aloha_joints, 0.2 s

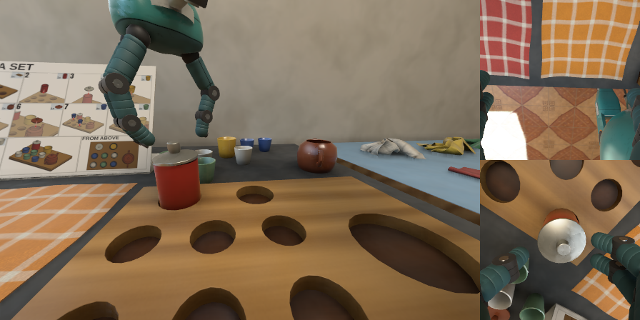R joints 122 34 -70 104 99 -94 -34, 401 52 924, 0 1 -100, -65 76 0, 59, tips 0 -39 145, 12 38 147, -12 38 147. L joints 78 132 -24 124 -46 98 -57, 300 367 1068, 0 0 -100, 0 -100 0, 126, tips 0 75 145, 12 -74 147, -12 -74 147. Torso joints 378. Base. Head -6 17. Camera 187 -9 946, 95 -10 -29, -10 -100 0
[1.369, 2.307, -0.420, 2.166, -0.802, 1.702, -0.999, 1.00, 0.000, 0.075, 0.145, 0.012, -0.074, 0.147, -0.012, -0.074, 0.147, 2.133, 0.599, -1.221, 1.815, 1.734, -1.641, -0.586, 0.47, 0.000, -0.039, 0.145, 0.012, 0.038, 0.147, -0.012, 0.038, 0.147, 0.378, 0.000, 0.000, 0.000, -0.100, 0.299]

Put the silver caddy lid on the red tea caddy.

[1.368, 2.306, -0.418, 2.166, -0.802, 1.702, -0.998, 1.00, 0.000, 0.075, 0.145, 0.012, -0.074, 0.147, -0.012, -0.074, 0.147, 2.157, 0.611, -1.201, 1.788, 1.756, -1.668, -0.596, 0.66, 0.000, -0.051, 0.145, 0.012, 0.049, 0.146, -0.012, 0.049, 0.147, 0.378, 0.000, 0.000, 0.000, -0.100, 0.300]
